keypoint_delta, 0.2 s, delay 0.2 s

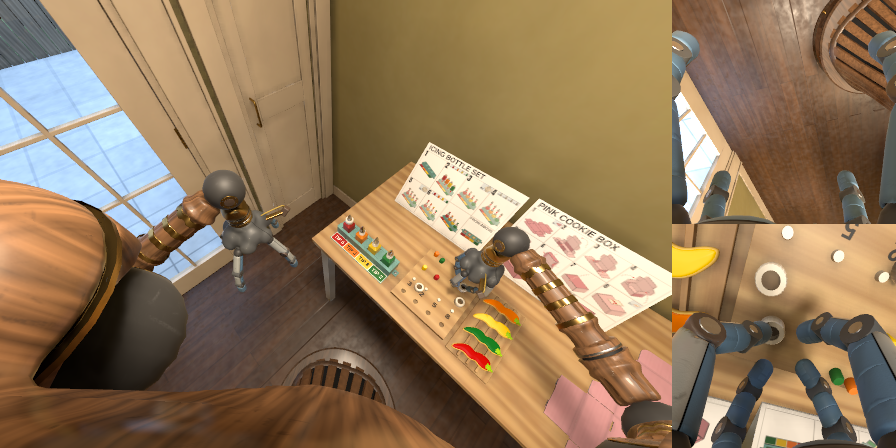R 467 860 332, -1 100 0, -34 -1 94, 41, tips 0 -30 179, 30 0 179, 0 31 179, -31 0 179. L -230 667 343, 0 100 -1, 96 0 -29, 195, tips 0 110 179, 110 0 179, 0 -110 179, -110 0 179. Base. Camera 935, 0 83 56, 100 0 0

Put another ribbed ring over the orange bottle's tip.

R514520492501500500500501499t500500500i500500500m500500500r500500500 L500500500 B500500500
